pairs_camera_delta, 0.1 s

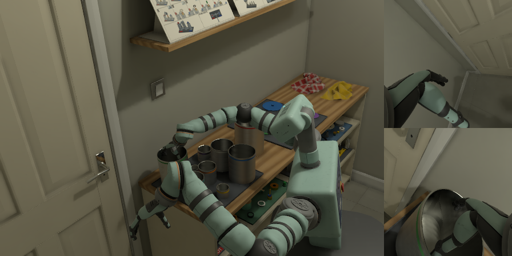R -89 149 1798, 10 88 46, -70 -27 66, 81, tips 10 -17 97, 18 105 94, 4 99 97. L -118 293 1110, 6 86 50, 95 -21 23, 81, tips 13 10 103, 18 -89 104, 3 -90 105. Base. Camera 1168, -6 -86 -50

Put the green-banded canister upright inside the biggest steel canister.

R: position x=+0 y=-7 z=-4 thumb thumb_x=+3 thumb_y=-26 thumb_z=-23 index index_x=+0 index_y=+8 index_z=-6 middle middle_x=-1 middle_y=+22 middle_z=-14 | L: position x=+0 y=+0 z=+0 | base forward=+0 left=+0 turn_left=+0.0
